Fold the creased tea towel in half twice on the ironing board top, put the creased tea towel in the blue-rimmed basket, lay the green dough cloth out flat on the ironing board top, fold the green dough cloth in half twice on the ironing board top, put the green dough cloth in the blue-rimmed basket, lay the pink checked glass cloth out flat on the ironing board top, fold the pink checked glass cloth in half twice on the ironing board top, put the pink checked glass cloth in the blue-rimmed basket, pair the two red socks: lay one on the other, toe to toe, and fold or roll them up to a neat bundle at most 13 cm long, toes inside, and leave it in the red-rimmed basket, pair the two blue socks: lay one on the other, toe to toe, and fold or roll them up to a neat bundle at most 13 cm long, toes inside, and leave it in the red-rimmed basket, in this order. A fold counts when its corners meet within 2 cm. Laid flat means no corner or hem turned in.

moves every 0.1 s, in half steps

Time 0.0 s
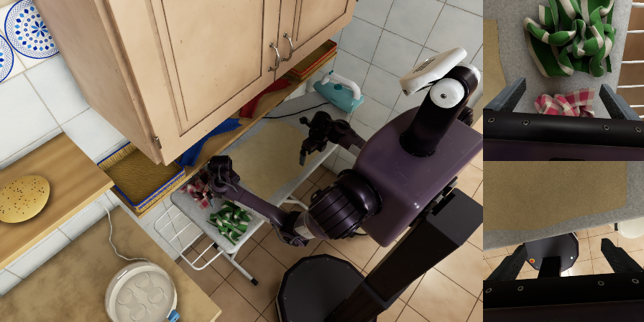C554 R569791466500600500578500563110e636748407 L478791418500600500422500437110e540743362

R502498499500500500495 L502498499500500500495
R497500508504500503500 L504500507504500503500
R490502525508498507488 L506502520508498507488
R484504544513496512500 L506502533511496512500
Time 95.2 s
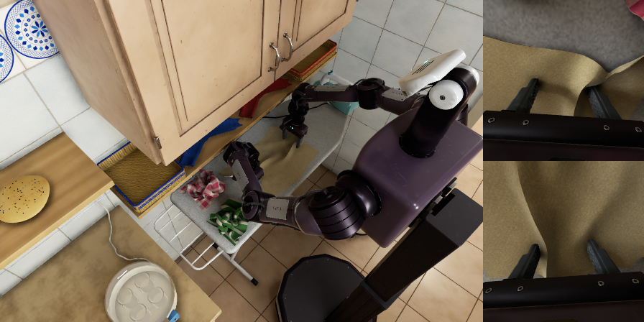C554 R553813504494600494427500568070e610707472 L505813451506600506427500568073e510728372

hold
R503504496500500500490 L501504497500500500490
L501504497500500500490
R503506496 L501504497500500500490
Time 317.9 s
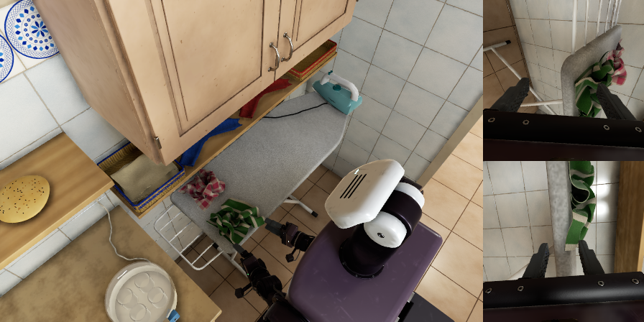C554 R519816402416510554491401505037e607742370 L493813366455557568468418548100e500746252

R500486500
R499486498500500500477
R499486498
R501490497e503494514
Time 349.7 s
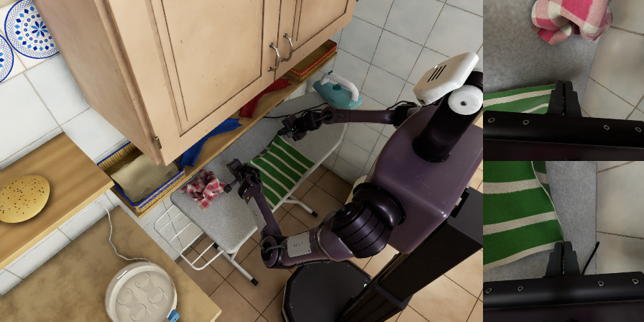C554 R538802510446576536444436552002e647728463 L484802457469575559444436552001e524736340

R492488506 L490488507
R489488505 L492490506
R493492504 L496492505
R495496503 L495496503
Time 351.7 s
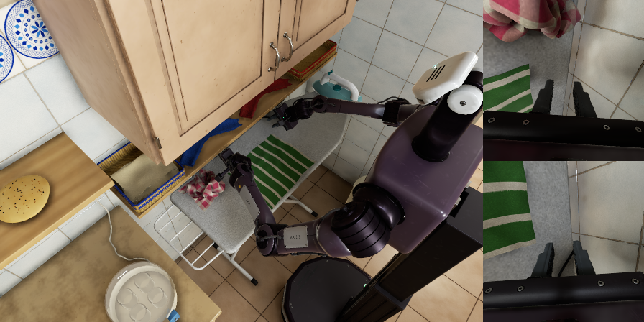C554 R529794519445575536445435552028e638726466 L476794465468574560445434551028e521732348

hold
hold
R510494488503500501500 L512496487499500503500
R519492479504498500508 L524492477498500505507
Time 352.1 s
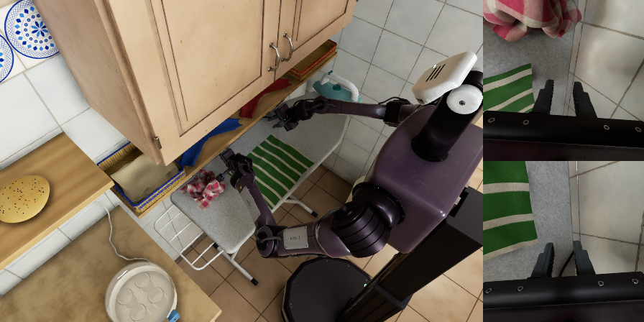C554 R530794517445575537445434551028e640726466 L478794463467574559446434552028e521733347

R532490470507498501500 L536490461498502510500
R541488461509498500513 L548488453496502513513
R544488458509498500500 L551490450496502513500
R542490459507498501511 L552492451496502513506
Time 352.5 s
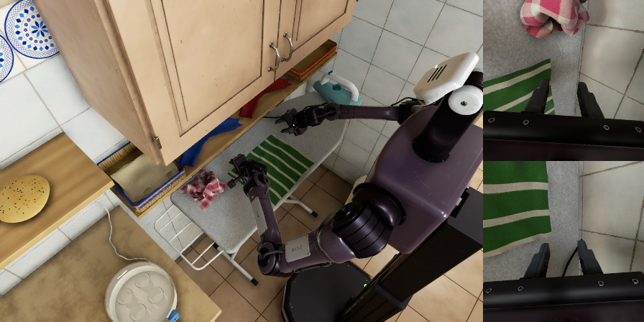C554 R539792509444572540444431546047e651725465 L488792453461572558453431555047e521735334

R544496459507498501500 L550496452497500513500
R546498459508498503509 L550498452499500512509
R549498455507498505500 L551500450502500508500
R550498452506500508509 L551500450505500506509
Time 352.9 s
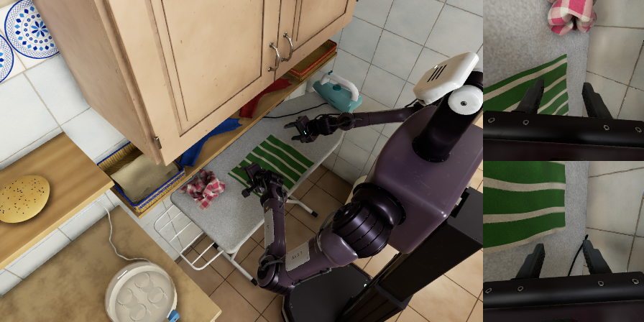C554 R549791500441568543445427541063e664722463 L499792443456569558458427554063e521735323

R552500451506500508500 L551502450508500507500
R553502450506500508510e542476494 L550502452508500507509
R552502451506500508500 L550504452507500505500
R550506452506500508510 L548504453507500505511
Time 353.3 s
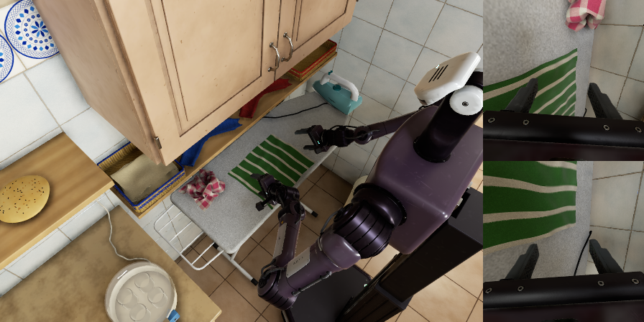C554 R561792489437563546450422538082e674716462 L511792432453563562462422550081e521733315

R548512453505500506500 L548512453507500505500
R548520453505500504510 L548520453505500504510
R547530456505500504500 L546532454505500504500
R544538459505500504505 L544540458505500504504e519510493
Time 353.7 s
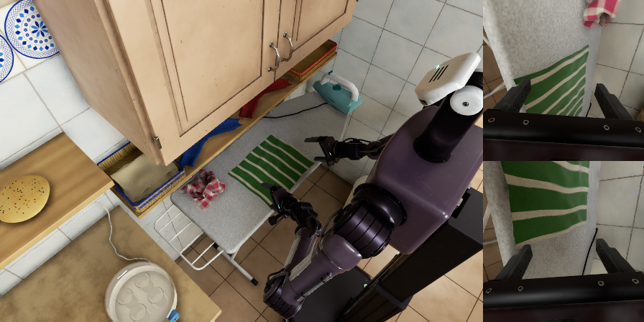C554 R572798480435559548453419535100e680715458 L521798422451559564465419547100e524734310

R536546466 L536546466504500503500
R527552473502500504500 L527550473
R520560478 L519558479
R516564483 L517564485501500502500
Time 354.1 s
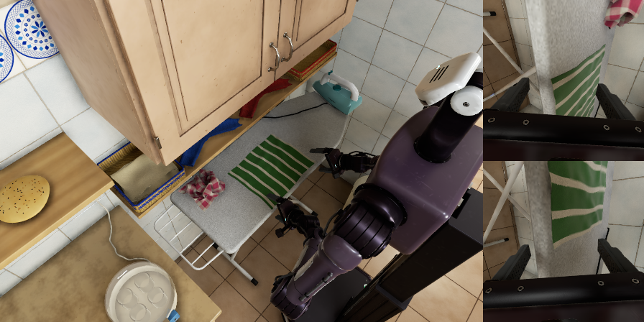C554 R577810474434557549454418534100e680721452 L527810417450558565465418546099e529737310

R510554488 L512556487
R505540493 L505540493
R502522495 L503522496
hold
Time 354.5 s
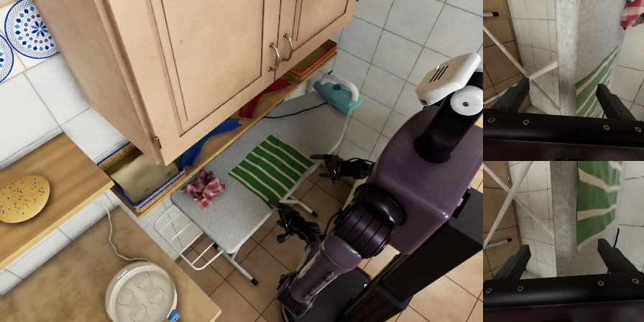C554 R578818473434557549455418534100e677726449 L528818416450557565466418546099e533740313

hold
hold
R502498499
hold
R501498502
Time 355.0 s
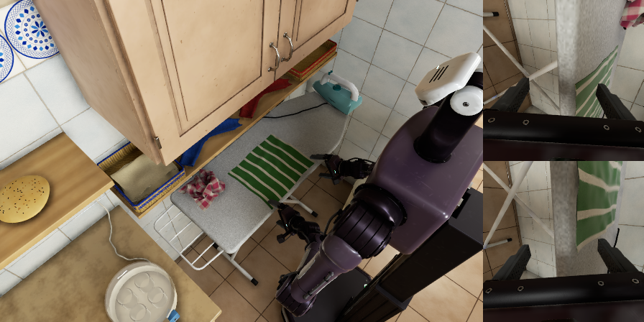C554 R578818473434557549454418534100e677725449 L528818416450557565466418546099e533740313

hold
hold
hold
R502504495 L503504496
R504512494 L503510496
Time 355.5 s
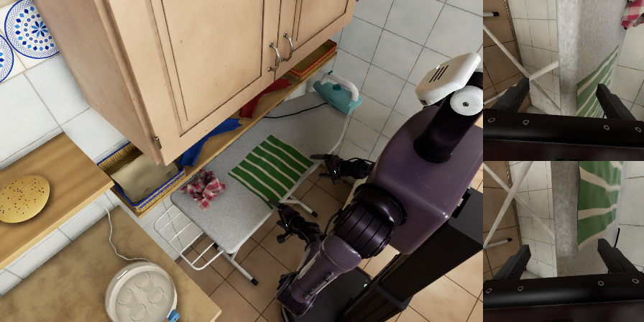C554 R579819473434557549454418534100e677726449 L528819416450557565466418546099e533740313

R504514494 L504514495
R502512495 L503514496
R501514497 L503514496
R501514497 L501514497
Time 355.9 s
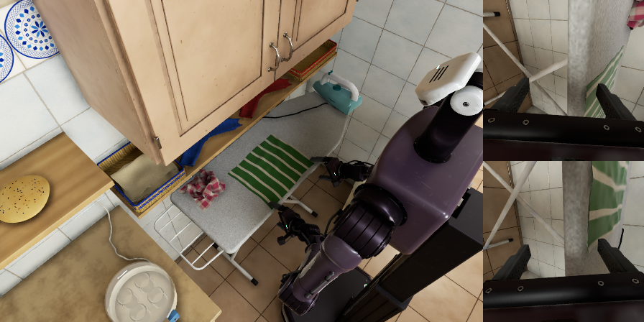C554 R579822473434557549454418534100e676728447 L529822415450557565466418546099e535741314

R501512497 L501512497
R501510497 L501512497
R499506498
R501502497 L501502497
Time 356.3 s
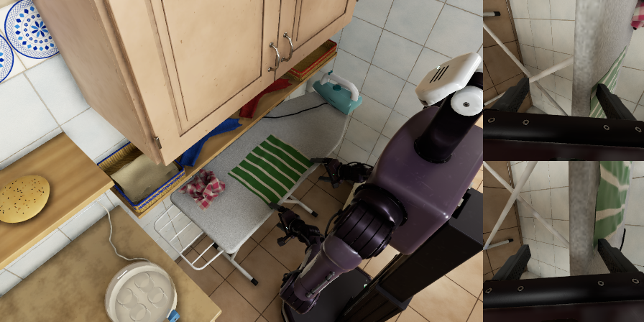C554 R579824473434557549455418534100e675729446 L529824415450557565466418545100e536741315

hold
R501502497499500498500 L501502497499500498500
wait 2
R505502493 L504502494
R510502488 L507502492
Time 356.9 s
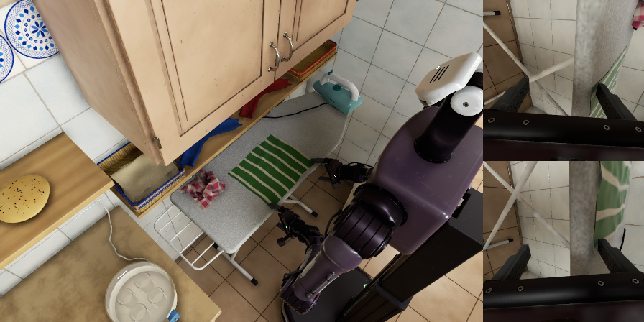C554 R579824472434557549455418534101e675729446 L529824415450557565465418545100e536741314

R515502486 L512502487
R518502482 L514502484
R518502482 L514502484
R516502483 L513502486500500500500
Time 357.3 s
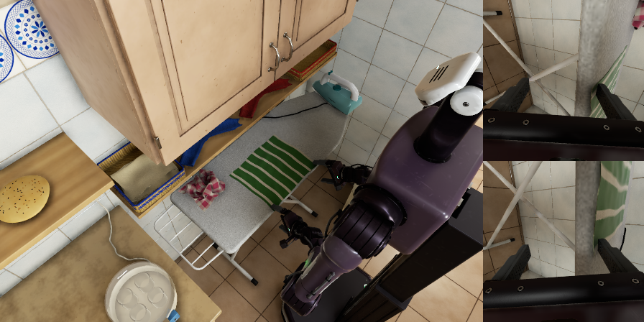C554 R582824470434557549455418534101e677728445 L531824413450557565465418545100e537741313

R517502485500500500500 L513502486
R517502485 L512502487
R517502485500500500500 L512502487501500502500e498500501
R514502484 L512502487
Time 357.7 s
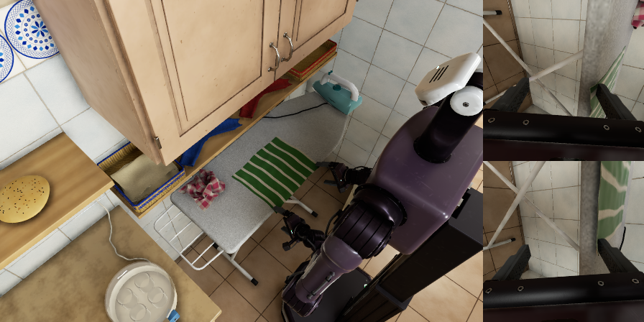C554 R585824467433556549456417534101e678728444 L533824411449555566466417544100e537742313

L507502492
L504502494
R503502496500500500500
R503502496
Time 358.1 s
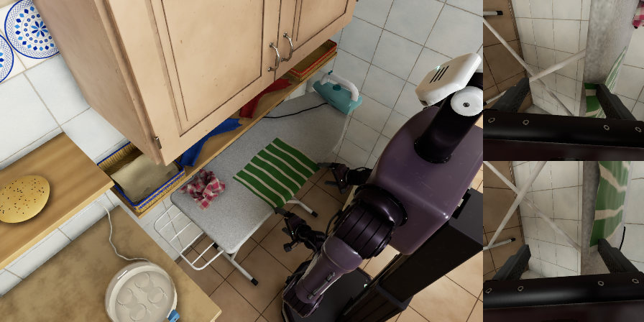C554 R586824467433555549456417533100e678728444 L534824410449556566466417544099e538742313

hold
hold
hold
R497494499505500504492 L498496501506500504493
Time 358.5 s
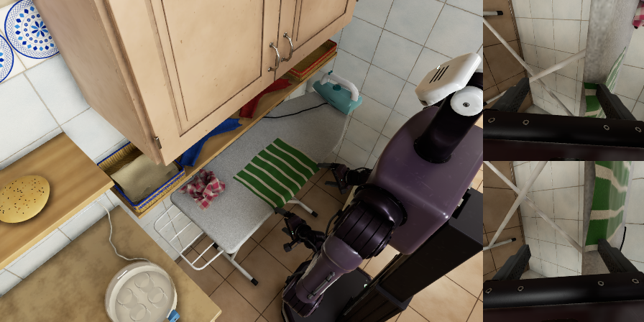C554 R586824467433555550456417533100e679728443 L534824410449555566466417544099e538742313

R496490500510500511482 L497490504512500510483
R494488501513500516500 L498488505515502512500
R495486503514500518473 L496488506518500513478
R493486504514500518500 L496488505519500515500
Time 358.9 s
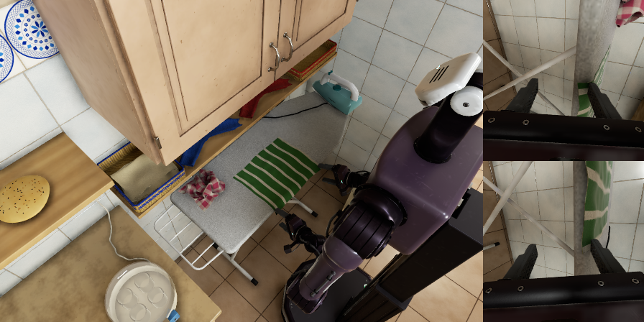C554 R584822467427542554466409525073e677731440 L533822412445542572475409533073e541743315

R491488505514500518485 L496486506519500515490
R490486507514500520500 L493486508518500513500
R492486506514500520488 L492488506518500513489
R493486504514500518500 L494486505518500513500
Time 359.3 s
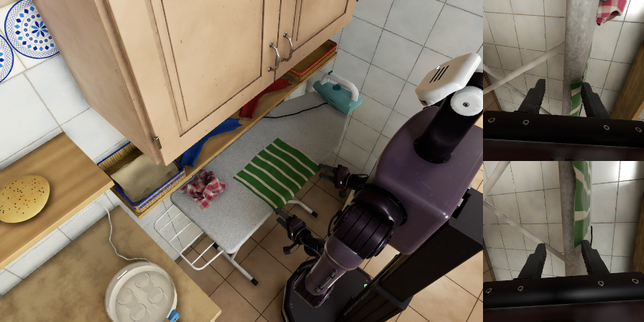C554 R582819469422525557480403515052e672736434 L531819414441525577485403520052e547746320

R493484504514502518492 L496484506518500513491
R495484503514502518500 L496484505518500513500
R496486502510500515500 L496488502514500511500e536506518
R497490499 L500492500507500505500
